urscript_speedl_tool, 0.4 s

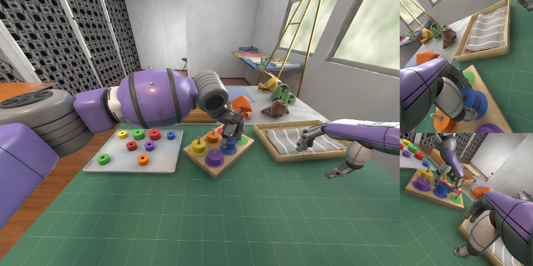R 274 239 214, -7 98 16, -36 -18 92, 60, tips 15 9 125, 21 84 125, 4 84 125, -13 85 122. L 106 301 349, 0 100 -1, -73 0 -69, 40, tips 15 -16 125, 24 -70 125, 6 -72 125, -11 -43 56. Base. Head 0 37. Camera 361, 0 60 80, 100 0 0

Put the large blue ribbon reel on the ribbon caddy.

speedl(in_tool([0.000, 0.000, 0.000, 0.00, 0.00, 0.00]), a=5) # right
rq_move(96) # right
set_thumb([0.000, 0.000, 0.000]) # right
set_index([0.000, 0.000, 0.000]) # right
set_middle([0.000, 0.000, 0.000]) # right
set_ring([0.000, 0.000, 0.000]) # right
speedl(in_tool([0.000, 0.000, 0.024, 0.00, 0.00, 0.00]), a=5) # left
rq_move(189) # left
set_thumb([0.000, 0.000, 0.000]) # left
set_index([0.000, 0.000, 0.000]) # left
set_middle([0.000, 0.000, 0.000]) # left
set_ring([0.000, 0.000, 0.000]) # left
set_base([0.000, 0.000, 0.000])
set_head([0.00, 0.00])
